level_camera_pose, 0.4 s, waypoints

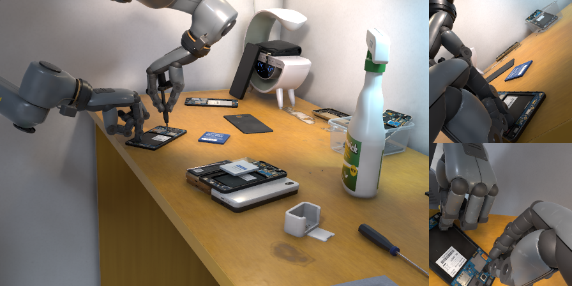R -95 314 1156, 1 100 0, -96 1 28, 0, tips 17 38 122, 24 54 124, 6 56 124, -14 43 56. L -142 361 1089, 43 88 22, -77 48 -41, 0, tips 23 -44 81, 23 -39 120, 6 -44 75, -13 -40 67. Base. Camera 377, 1 32 95, 100 -4 0
R476579539501600500404501528000t500500500i500500500m500500500r500500500 L464590522543588522423548459000t500500500i500500500m500500500r500500500 B500500500

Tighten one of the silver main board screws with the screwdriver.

R478580540500600501460500592000t502521491i500492497m500484491 L464592523542588522422548459000t500500499i500503498m500500501
